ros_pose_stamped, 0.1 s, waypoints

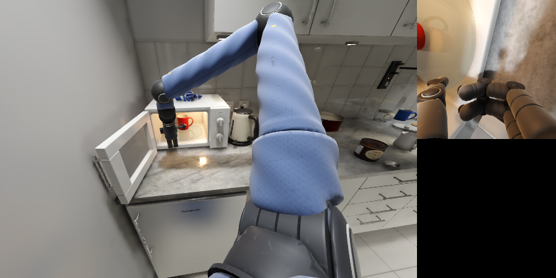R 705 -508 3, 30 -24 -92, -76 52 -38, 44, tips 0 -92 177, 15 -25 119, -15 -25 119. Camera 111 -79 438, 53 -69 -49, -79 -61 0
pose: {position: {x: 0.7047, y: -0.5077, z: 0.0027}, orientation: {x: -0.455, y: 0.868, z: -0.181, w: 0.077}}
gripper: {position: 0.0445}
thumb: {thumb_x: 0.0000, thumb_y: -0.0922, thumb_z: 0.1765}
index: {index_x: 0.0152, index_y: -0.0252, index_z: 0.1194}
middle: {middle_x: -0.0152, middle_y: -0.0252, middle_z: 0.1194}

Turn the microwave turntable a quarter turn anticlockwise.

pose: {position: {x: 0.7096, y: -0.5145, z: -0.0205}, orientation: {x: -0.475, y: 0.857, z: -0.183, w: 0.079}}
gripper: {position: 0.0437}
thumb: {thumb_x: 0.0000, thumb_y: -0.0917, thumb_z: 0.1767}
index: {index_x: 0.0152, index_y: -0.0252, index_z: 0.1198}
middle: {middle_x: -0.0152, middle_y: -0.0252, middle_z: 0.1198}
